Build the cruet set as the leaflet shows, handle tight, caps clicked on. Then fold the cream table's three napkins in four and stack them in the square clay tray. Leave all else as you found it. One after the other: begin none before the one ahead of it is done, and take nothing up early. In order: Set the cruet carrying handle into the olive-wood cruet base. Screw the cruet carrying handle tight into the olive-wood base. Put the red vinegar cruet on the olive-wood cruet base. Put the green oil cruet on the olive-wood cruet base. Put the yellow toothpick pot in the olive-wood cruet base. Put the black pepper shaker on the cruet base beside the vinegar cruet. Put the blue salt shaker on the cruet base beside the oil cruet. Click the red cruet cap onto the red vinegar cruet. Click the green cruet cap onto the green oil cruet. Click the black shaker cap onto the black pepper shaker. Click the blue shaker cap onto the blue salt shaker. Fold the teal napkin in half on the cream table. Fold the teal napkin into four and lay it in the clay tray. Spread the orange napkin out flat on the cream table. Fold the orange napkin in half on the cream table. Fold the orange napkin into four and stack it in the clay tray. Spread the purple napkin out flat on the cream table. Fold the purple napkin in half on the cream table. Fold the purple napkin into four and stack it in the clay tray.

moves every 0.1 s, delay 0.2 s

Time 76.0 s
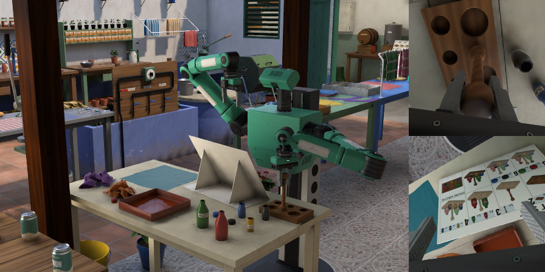C514 R535620879503600502551500414110e485585954 L588692789500600500411500455031e673662761

L502505501500508499500
L502505501500508499500
L502505502500509499500
L502505502501512500500
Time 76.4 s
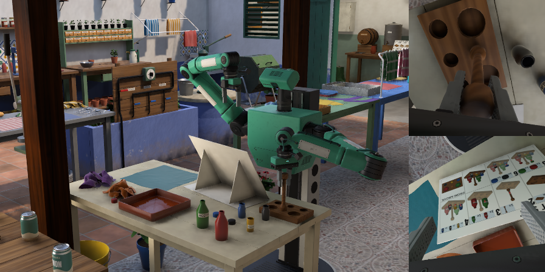C514 R535619879503600502551500414110e485585954 L588692789500600500406500465031e673662761

L501499501500500500500
L501499500
hold
hold
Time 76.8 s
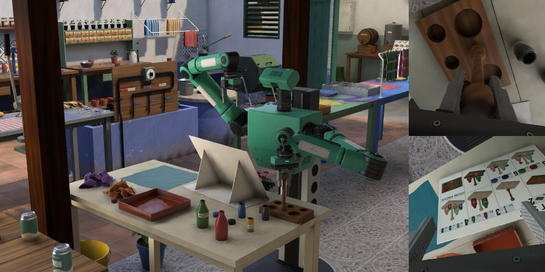C514 R535620878503600502551500414110e485585954 L588692789500600500405500469031e673662761

hold
L500499501
L500500501
L500503501
L500505501
L500506501
hold
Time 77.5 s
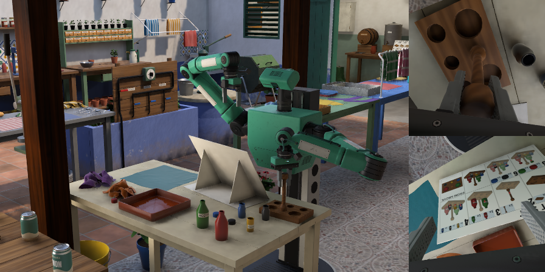C514 R536619879503600502551500414110e485585954 L588692788500600500405500468031e673662761

hold
hold
L501505501
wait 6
L501505501500501500500
L501505501500502500500
L501505501500504499500
L501505501501505499500
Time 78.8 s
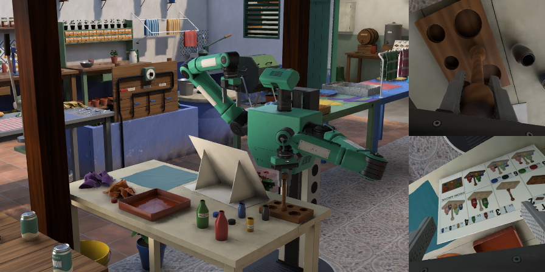C514 R535620879503600502551500414110e485585954 L588692788500600500405499468031e673663761

L501505502501505500500
L500505501500504500500
L501505501500504500500
hold
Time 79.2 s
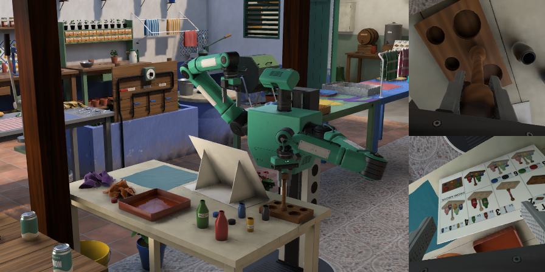C514 R535620879503600502551500414110e485585954 L588692788500600500404500473031e673663761

hold
L501505501501502499500
hold
L501505501500502499500
